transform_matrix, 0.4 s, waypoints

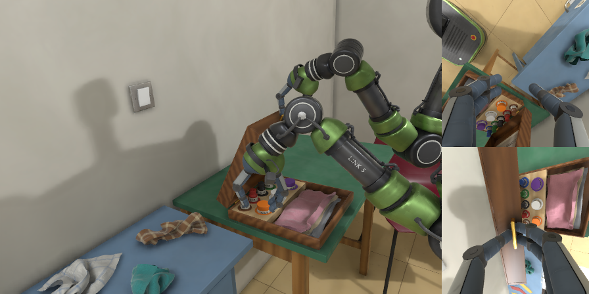R 498 1 1112, 49 0 -87, -87 0 -49, 1, tips 0 -11 145, 12 7 147, -12 7 146. L 421 296 981, 17 -1 -98, 80 59 13, 45, tips 0 31 146, 12 -30 147, -12 -30 147. Base. Camera 74 821 1357, 61 -72 -34, -78 -62 -10
right matrix: -0.001 -0.873 0.488 0.498 -1.000 0.001 0.000 0.001 0.000 -0.488 -0.873 1.112; gripper: 0.001; thumb: 0.000 -0.011 0.145; index: 0.012 0.007 0.147; middle: -0.012 0.007 0.146
left matrix: -0.578 0.798 0.172 0.421 0.809 0.588 -0.012 0.296 -0.111 0.132 -0.985 0.981; gripper: 0.045; thumb: 0.000 0.031 0.146; index: 0.012 -0.030 0.147; middle: -0.012 -0.030 0.147
base: 0.000 0.000 0.000

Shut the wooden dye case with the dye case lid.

right matrix: -0.001 -0.820 0.572 0.460 -1.000 0.001 0.000 0.001 0.000 -0.572 -0.820 1.093; gripper: 0.000; thumb: 0.000 0.001 0.140; index: 0.012 -0.004 0.142; middle: -0.012 -0.002 0.142
left matrix: -0.578 0.798 0.173 0.421 0.809 0.588 -0.012 0.296 -0.111 0.133 -0.985 0.981; index: 0.012 -0.031 0.147; middle: -0.012 -0.031 0.147
